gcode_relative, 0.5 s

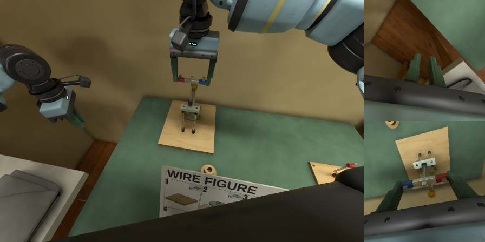R 538 -102 290, 0 0 -100, 35 94 0, 87. L 538 281 162, -1 0 -100, -99 -17 1, 17. Base. Head -10 52. Camera 203 -13 528, 61 -11 -79, -17 -98 0

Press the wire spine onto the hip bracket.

T1 G91 G1 X0.1 Y0.0 Z-9.0 A0.0 B0.0 C0.0 S76.8
